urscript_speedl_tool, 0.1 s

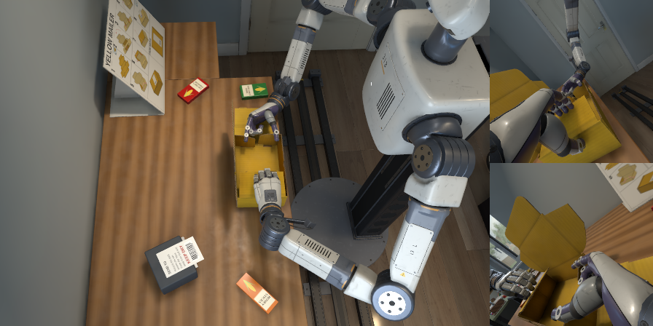R 111 1181 731, 5 13 -99, -100 -1 -5, 59, tips 20 -4 124, 17 97 126, 6 44 72, -9 41 64, -21 39 58. L 135 1168 541, -2 89 46, 4 46 -88, 60, tips 15 -9 124, 21 -85 125, 4 -84 125, -13 -84 122, -27 -87 110. Camera 1256, 4 88 47, 100 -5 0

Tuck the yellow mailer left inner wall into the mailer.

speedl(in_tool([0.000, 0.000, 0.000, 0.00, 0.00, 0.00]), a=5) # right
rq_move(102) # right
set_thumb([0.000, 0.000, 0.000]) # right
set_index([0.000, 0.000, 0.000]) # right
set_middle([0.000, 0.000, 0.000]) # right
set_ring([0.000, 0.000, 0.000]) # right
set_little([0.000, 0.000, 0.000]) # right
speedl(in_tool([0.002, 0.005, 0.001, -0.11, 0.03, -0.01]), a=5) # left
rq_move(96) # left
set_thumb([0.000, 0.000, 0.000]) # left
set_index([0.000, 0.000, 0.000]) # left
set_middle([0.000, 0.000, 0.000]) # left
set_ring([0.000, 0.000, 0.000]) # left
set_little([0.000, 0.000, 0.000]) # left
